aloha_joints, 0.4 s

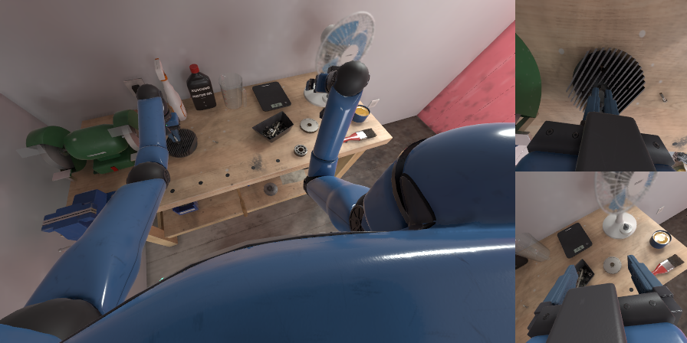R joints 23 27 133 0 -110 0, 553 -416 1178, 71 -30 -64, -39 -92 0, 94. L joints -5 52 49 0 -101 -1, 706 166 948, 0 0 -100, -9 -100 0, 11. Torso joints 678. Camera 92 -21 1585, 46 -15 -88, -32 -95 0
[-0.080, 0.911, 0.847, 0.000, -1.756, -0.010, 0.12, 0.403, 0.476, 2.315, 0.005, -1.919, 0.003, 1.00, 0.678]

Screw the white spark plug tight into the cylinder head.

[-0.079, 0.912, 0.839, 0.001, -1.750, -0.852, 0.00, 0.402, 0.476, 2.313, 0.004, -1.918, 0.003, 1.00, 0.678]
